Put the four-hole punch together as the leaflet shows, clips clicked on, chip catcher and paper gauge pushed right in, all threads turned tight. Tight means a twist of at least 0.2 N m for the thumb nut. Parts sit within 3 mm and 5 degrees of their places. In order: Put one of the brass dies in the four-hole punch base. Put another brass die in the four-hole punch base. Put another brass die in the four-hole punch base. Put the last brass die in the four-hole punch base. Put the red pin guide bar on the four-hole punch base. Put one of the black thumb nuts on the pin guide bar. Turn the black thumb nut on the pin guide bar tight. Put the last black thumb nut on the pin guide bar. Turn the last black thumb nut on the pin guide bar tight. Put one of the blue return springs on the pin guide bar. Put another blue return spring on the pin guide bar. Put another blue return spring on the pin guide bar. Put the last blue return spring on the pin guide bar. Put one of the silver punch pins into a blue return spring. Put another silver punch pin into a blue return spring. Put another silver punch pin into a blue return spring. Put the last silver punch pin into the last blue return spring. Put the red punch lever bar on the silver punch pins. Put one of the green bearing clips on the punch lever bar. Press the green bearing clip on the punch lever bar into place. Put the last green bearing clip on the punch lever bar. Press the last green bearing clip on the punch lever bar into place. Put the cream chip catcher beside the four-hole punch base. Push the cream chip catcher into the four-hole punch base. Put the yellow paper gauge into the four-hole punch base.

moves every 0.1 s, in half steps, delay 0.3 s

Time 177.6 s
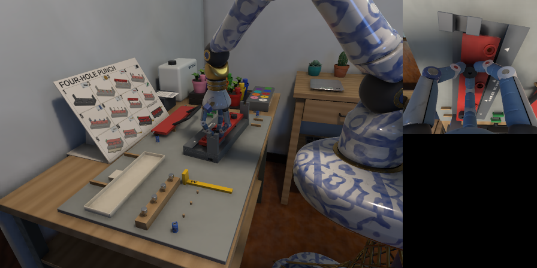C527 R508590440500600499453501588018t500484646i515507646m485509646e545477389

Ri467489478
Ri467490478
Ri466491478m526477478
R499498502500512500500
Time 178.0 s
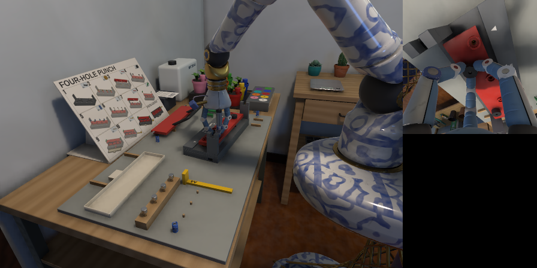C527 R508590440500600499492501600018t500484646i516506645m486511645e544478387

R499498502500524500500
R502498501500528500500
R502498501500528500500
R501498503500530500500i466492477m526476477
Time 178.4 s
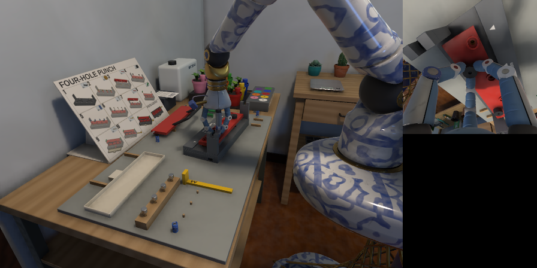C527 R507590440500600500500500600018t500484646i516506645m486510646e543478387

R501498503501530498500
R502498501501530498500
R502498501500530500500e492508486
R502498501500532500500i465493478m525475477
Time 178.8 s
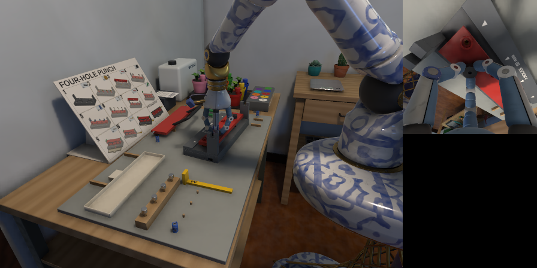C527 R507590440500600500517501598018t500484646i516506645m486510646e543478386

R502498501500530500500
R502498501500518500500
R500498500500508500500i469488478m523473477
Ri471485479
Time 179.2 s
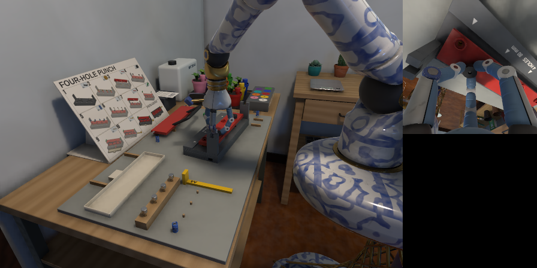C527 R507590440500600500538500593018t500484646i516507646m487511645e541480383

hold
Ri472484479
hold
R500496500i473483479
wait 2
R500496500500510500500
R500496500500516500500i474483480m522473477
R498496499500520500500
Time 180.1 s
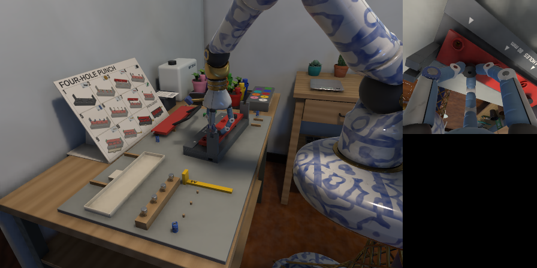C527 R508590440500600499542501591017t500483646i512512645m487510645e541480383

R498496499500520500500
R498496499501514498500
hold
hold
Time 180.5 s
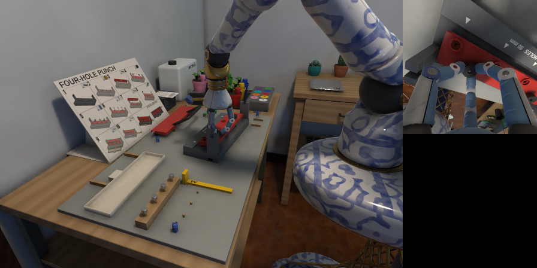C527 R508590440500600499549501587017t500483646i513511645m487510645e540481383

Rt500521489i479487487m520479483
Rt500507497i492495496m506493496
Rt500499500i500501500m499500500
Rt500499500i501501500m498500500
Rt500498500m498500500
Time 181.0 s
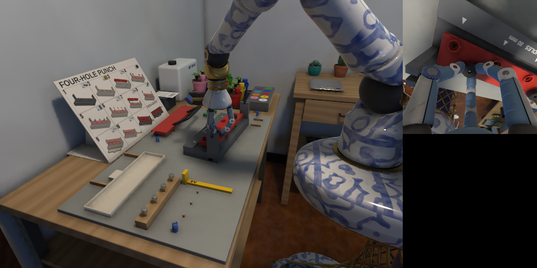C527 R508590440500600499554500584018t500482646i513511646m488511645e540481382

Rt500498499i501500499m498499499
Rt500495500i504502500m496500500
Ri506501500m494500500
Rm493500501
Rm496500501
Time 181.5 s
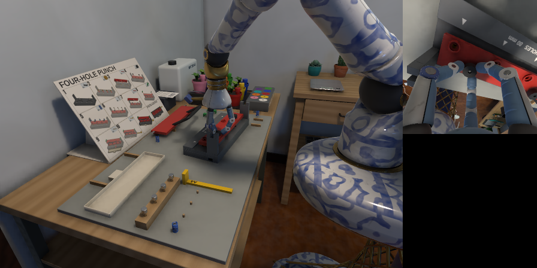C527 R508590440500600500555500584024t500480647i515512646m485513646e540481382

hold
hold
R502496501
R505474507500502500500
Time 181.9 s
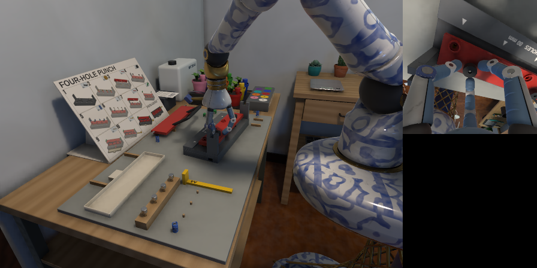C527 R508590440500600500555500584034t500476647i521513646m478513647e540481382

R512454519499504502500
R531448543499508502500
R547452568500512500500
R555460582501516498500
R558470584500518500500e500500544
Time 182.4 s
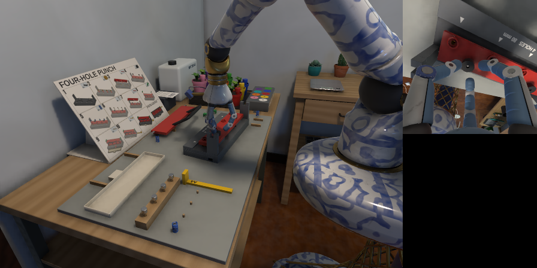C527 R509585442500600500556500583034t500475647i521513646m478513647e542479382

R561476587500518500500
R559482586501516498500
R561486587501518498500
R560490589500518500500
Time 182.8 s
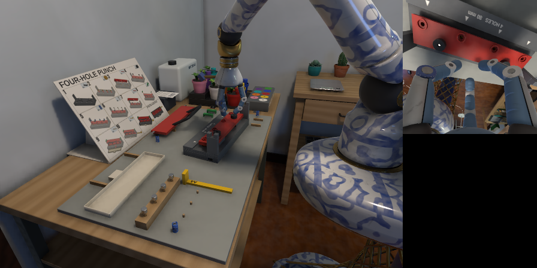C527 R520576458499600500564501576034t500475647i521513646m478513647e545476390

R562496590500518500500
R562502590500518500500
R561508587503518499500
R559516586503516499500e501536572
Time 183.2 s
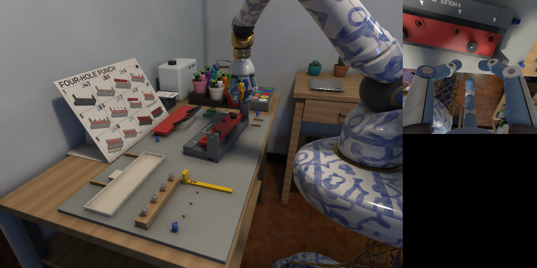C527 R534573478500600499575501567034t500475647i521513646m478513647e545480406

R557526585502516501500e501544576
R556538580500516500500
R548556569503514499500
R537570556503512499500
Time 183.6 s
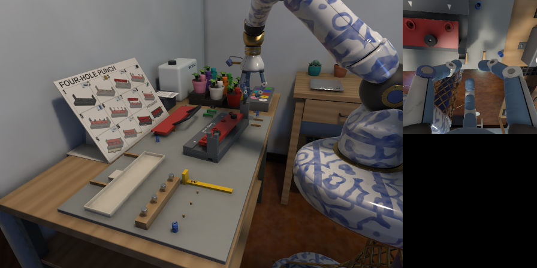C527 R546575494500600499582500558034t500475647i521513646m478513647e545485418

R524570534
R512560516502502501500
R504534505
hold
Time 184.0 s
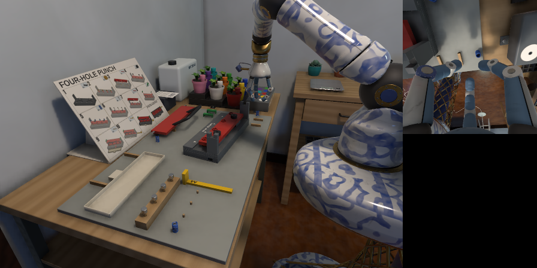C527 R556586509500600499587500549034t500475647i521513646m478513647e547495434

hold
hold
R498516503t500505500i497497501m505497500
R498530508
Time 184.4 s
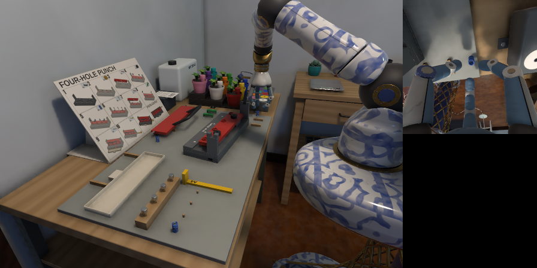C527 R558594512500600500588500548034t500475647i521513646m478513647e547500438

R498534508i497497500
R501530503t500503499i496498498m504497498
R502524501t500501500i498499500m501499500
R500518500
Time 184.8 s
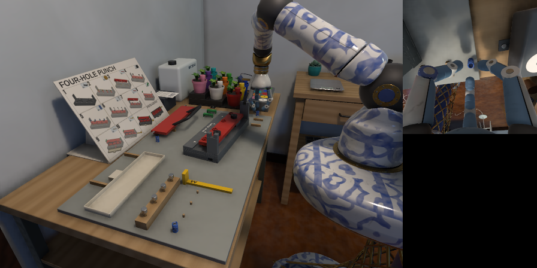C527 R558598512500600500588500548028t500479647i519511647m481511647e547501439

R500510500
hold
hold
hold
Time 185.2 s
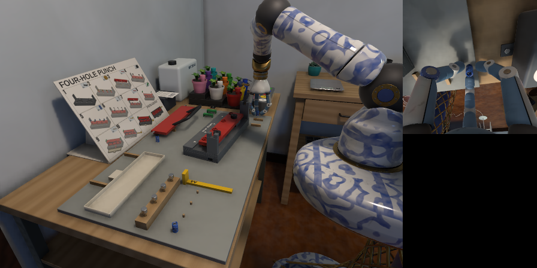C527 R558603513500600500588500548022t500481647i517510647m483509647e547504441

Rt500505500i495497500m505497500
hold
Rt500505500i495497500m505497500
Rt500505500i495497500m505497500
Rt500505500i495497500m505497500
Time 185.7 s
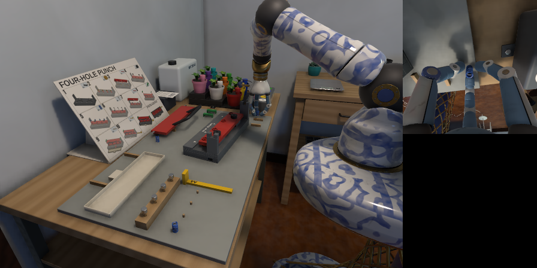C527 R558603513500600500588500548016t500484647i514508647m486508647e547504441

Rt500501500i498499499m502499499
Rt500504497i494496496m506496496
Rt500507496i490494494m509495494
R498488499t500507496i491495494
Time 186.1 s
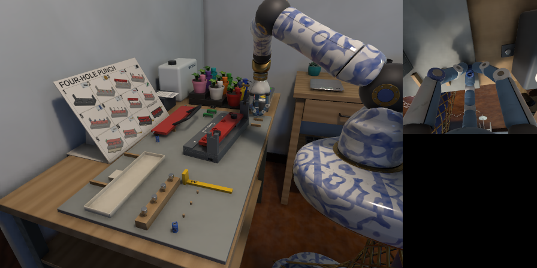C527 R558603513500600500588500548010t500487648i511507648m489506648e547504441

R498468499500502500500
R489448491500504500500i492495495
R475432479500506500500e488468464
R460424468500510500500
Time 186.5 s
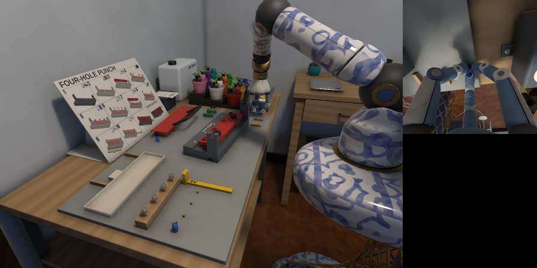C527 R558600513500600500588500548008t500488646i510506646m490506647e547503440

R449422460498514499500
R442430456498514499500
R436438450498516499500
R432452445500518500500
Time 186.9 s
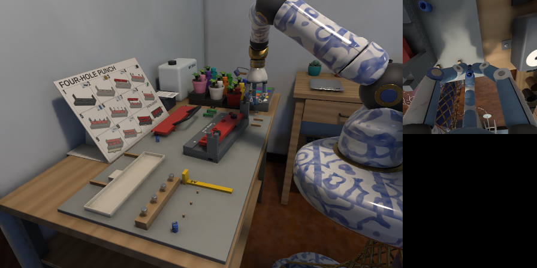C527 R552587508500600500590500543008t500488646i510506646m490506647e545497433

R427468443500518500500
R426494444498518499500
R435528449498516499500e468518459
R451552461500512500500
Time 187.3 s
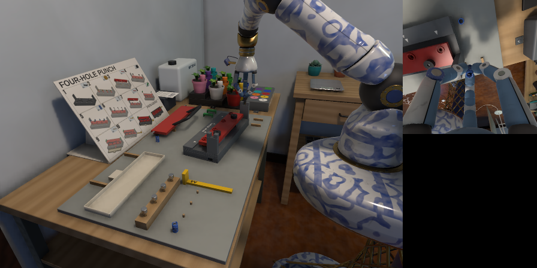C527 R538575497500600500595500531008t500488646i510506646m490506647e541490421

R472556477499508502500
R489542491
R498520499500500500500
hold
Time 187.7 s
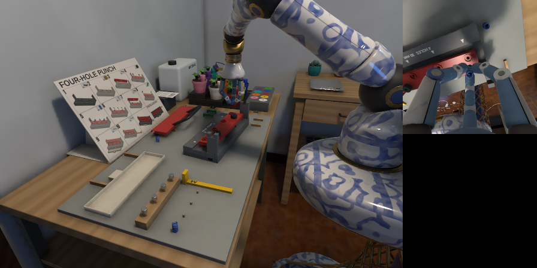C527 R525582488500600500598500521008t500488646i510506646m490506647e535492411

hold
hold
hold
R502508504492500502500
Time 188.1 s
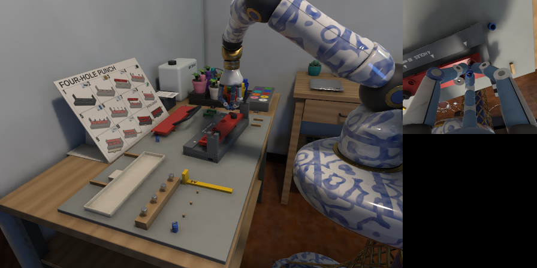C527 R525586487500600500598500521008t500488646i510506646m490506647e534494412

R505514507486500504500i493495496m507495496
R505514507489500503500
R501510503
R501508498
R501508498
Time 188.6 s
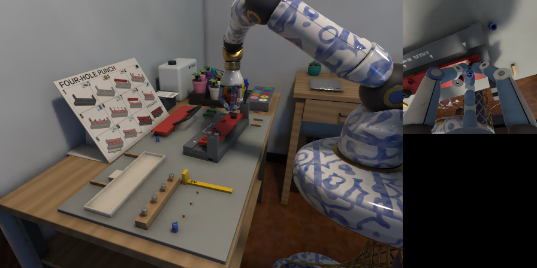C527 R525588488499600494598503521008t500487646i510506646m490506647e535496415

R501506498
R500506500
hold
hold
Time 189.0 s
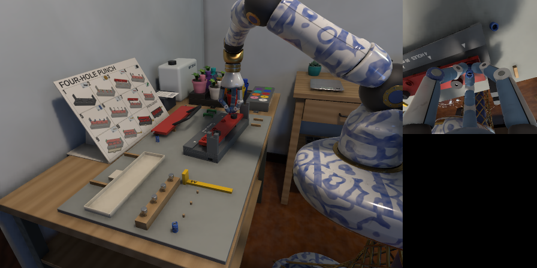C527 R525590488498600493598503521008t500487646i511506646m490506647e535497417

hold
Rt500504499i497498499m504497498
Rt500501500i500499500m501500500
Rt500499500i501500500m499501500
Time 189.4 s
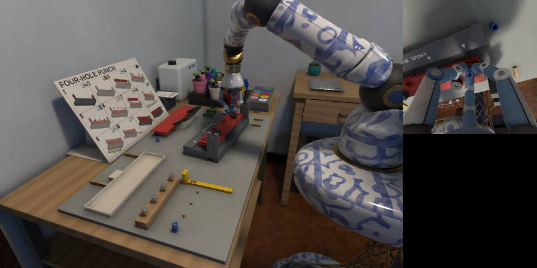C527 R525590488498600493598503521008t500487647i510506646m489505647e534497417

Rt500499499i502501500m499501500
Rt500498499i503501500m498501499
Rt500498499i504502500m498501499
Rt500495500i507504501m495503500
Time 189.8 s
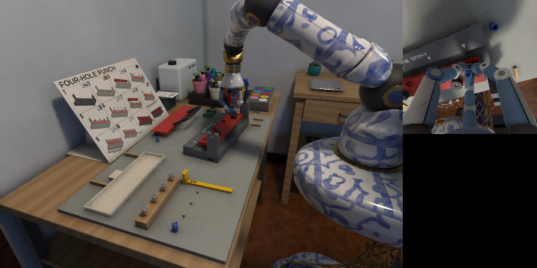C527 R525590488498600493598503521011t500485647i510506646m488506647e534497417

Rt500496500i505503501m496503500
Rt500498500
hold
hold
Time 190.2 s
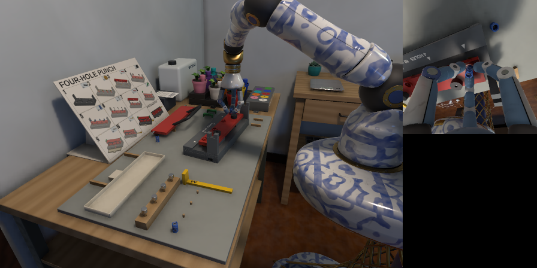C527 R525590488498600493598503521021t500481647i516509646m484509647e534497417

hold
R498486496
R495460488
R489444466502496501500
R481444436502490501500
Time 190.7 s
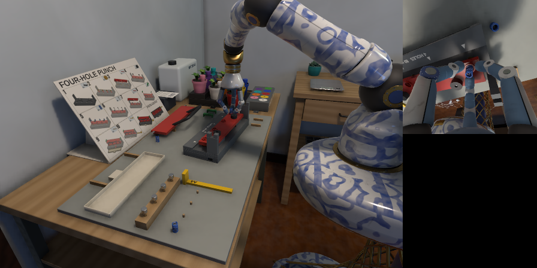C527 R525590488498600493598503521023t500481646i517509646m483510646e534497417

R472454411500486500500e508456417
R468466399500486500500
R467476396500486500500
R466482393500486500500
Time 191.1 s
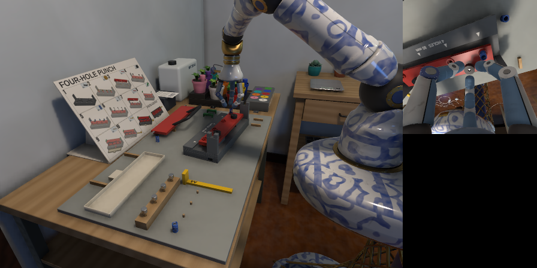C527 R522579478498600494597504525023t500481646i517509646m483510646e536490409

R466486393501486498500
R467490396501486498500
R467492396500486500500e524482429
R465494395500486500500
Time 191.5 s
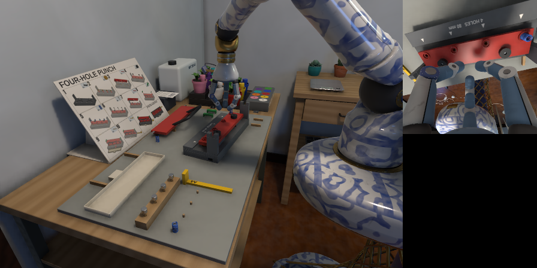C527 R515574456498600495594504535023t500481646i517509646m483510646e540481391

R465498395500486500500
R467502396500486500500
R467504396500484500500
R466506393500484500500
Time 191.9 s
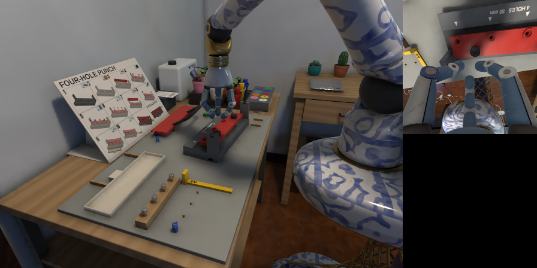C527 R507573434499600496590503544023t500481646i517509646m483510646e546477375

R466508393500486500500e520508445
R468512394500486500500
R467514396502486501500
R466516398502486501500
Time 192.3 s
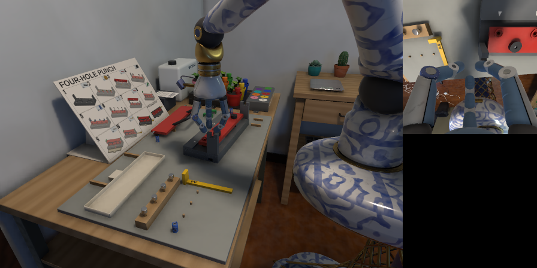C527 R500574412499600497584503554023t500481646i517509646m483510646e551475363

R467520396500486500500
R467526396500486500500
R467530401500486500500
R467534401500486500500e493536455
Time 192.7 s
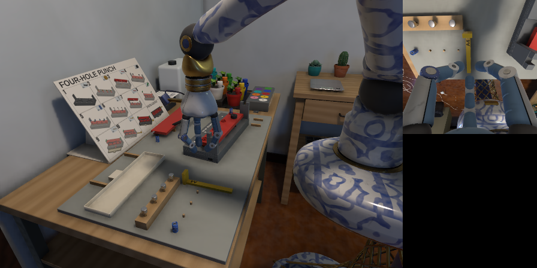C527 R492577390499600499578501562023t500481646i517509646m483510646e554478352

R468538402500486500500
R470544407502488501500
R473546418500488500500
R478542437499490502500
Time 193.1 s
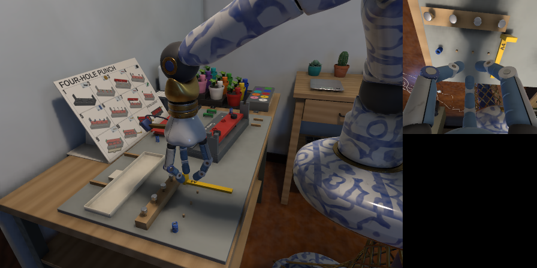C527 R485584368500600499571500570023t500481646i517509646m483510646e554485343

R488528461
R495512484499498502500
R499502497
hold
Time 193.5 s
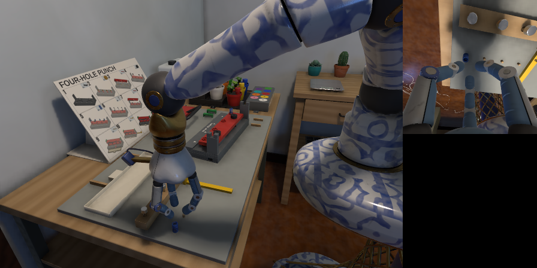C527 R480593353500600500566500576023t500481646i517509646m483510646e551493336

hold
hold
hold
hold
hold
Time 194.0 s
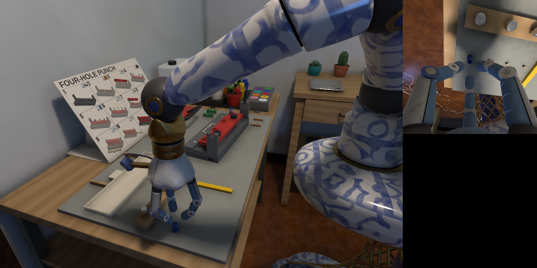C527 R480594352500600500565500576023t500481646i517509646m483510646e551494335

R496518502
R495534502
R495538502
R497530501
R500524500
R500518500
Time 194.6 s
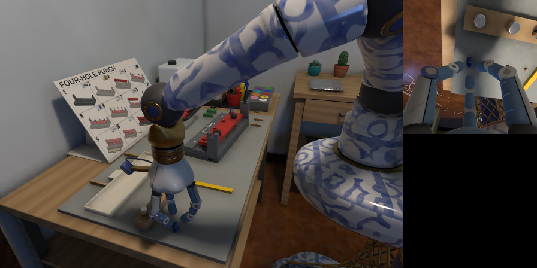C527 R479598352500600500565500576023t500481646i517509646m483510646e548497335

R502510501
hold
hold
hold
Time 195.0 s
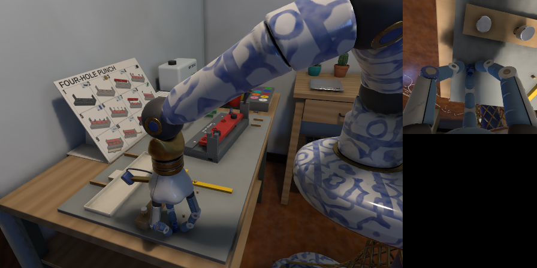C527 R479603352500600500565500576023t500481646i517509646m483510646e547499335

Rt500505500i496498500m504498500
hold
Ri496498500m504498500
Rt500505500i496498500m504498500
Ri496498500m504498500
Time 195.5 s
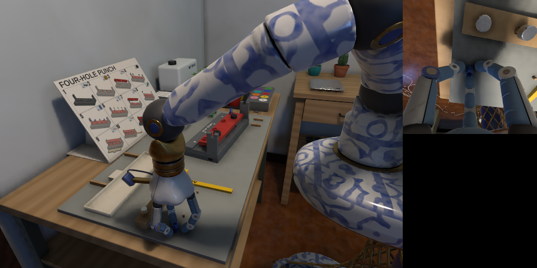C527 R479603352500600500565500576019t500483646i515509647m484509646e547499335

Rt500505500i496497500m504498500
Rt500501499i498499499m501499499
Rt500504498i494497497m505497497
R500500500t500507496i491495494m509495495
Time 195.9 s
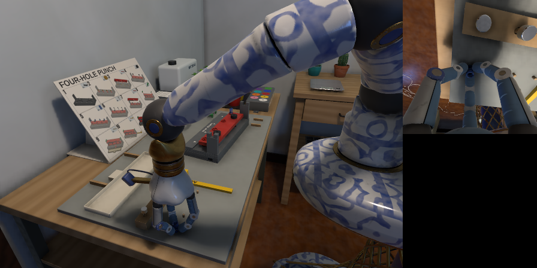C527 R479603352500600500565500576011t500487647i512507647m488507647e547499335

Ri492495495m508495495
R500488500
R501466503e512488500
R506448522500502500500e515474506
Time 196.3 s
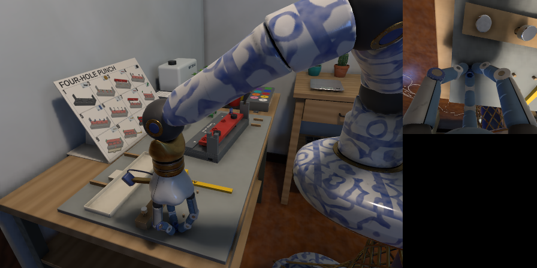C527 R479603352500600500565500576009t500488646i510506646m489506646e547499335

R512440553500506500500e513462521
R516440578500508500500e509456533
R518446590500510500500e507460536
R522452595501510498500
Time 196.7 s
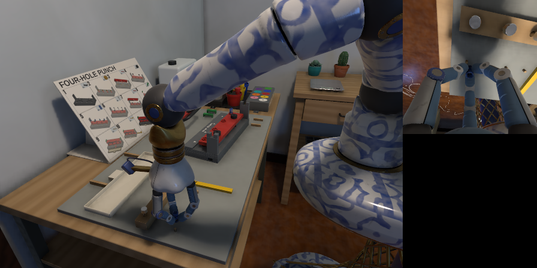C527 R480594357500600500567501575008t500488646i510506646m489506646e550494337

R523458598501510498500
R520462599501510498500
R522464600501510498500
R521468601501510498500
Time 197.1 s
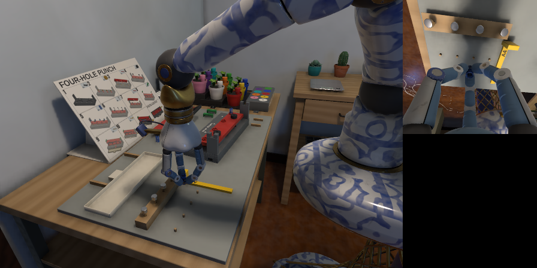C527 R484585374500600500571501570008t500488646i510506646m489506646e551487343

R523472602500510500500e486486540
R522476604500510500500
R522480604501510498500
R523488605501512498500i494495497m507495497
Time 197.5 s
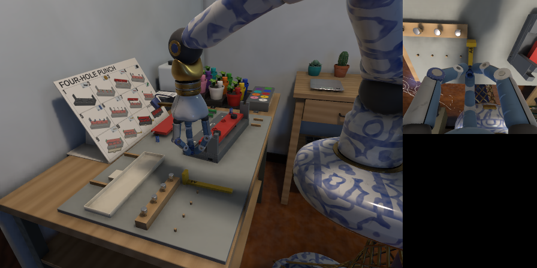C527 R489578395500600500576500565008t500488646i510506646m489506646e550481352

R523494605502512501500
R522508600502510501500
R520530591501508498500
R513548570501506498500
